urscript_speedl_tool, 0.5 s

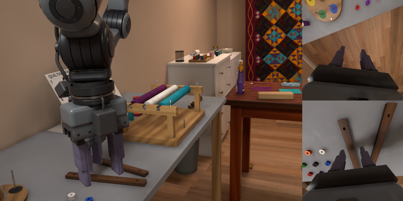R -202 413 824, 0 100 0, 34 0 94, 46. L -98 239 450, 0 100 0, 82 0 57, 48. Base. Camera 1262, -2 26 97, 100 6 0

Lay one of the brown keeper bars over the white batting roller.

speedl(in_tool([-0.012, -0.016, 0.009, 0.00, 0.00, -0.10]), a=5) # right
rq_move(131) # right
speedl(in_tool([0.000, 0.000, 0.000, 0.00, 0.00, 0.00]), a=5) # left
rq_move(125) # left
set_base([0.000, 0.000, 0.000])
